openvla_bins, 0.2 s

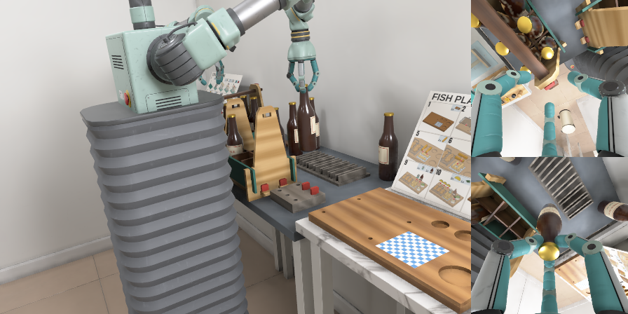R 224 -227 1278, 12 94 31, 71 14 -69, 21, tips 0 -19 145, 15 9 145, -17 9 146. L -85 -306 1552, 12 95 29, 44 21 -87, 63, tips 0 39 147, 34 -20 147, -34 -20 147. Base. Camera 538, -11 -94 -31

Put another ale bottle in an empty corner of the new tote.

92 123 126 128 128 128 11 128 128 128 128 128 128 128 128 128 128 128 128 128 128 128 112 128 128 128 128 128 128 128 128 128 128 128 128
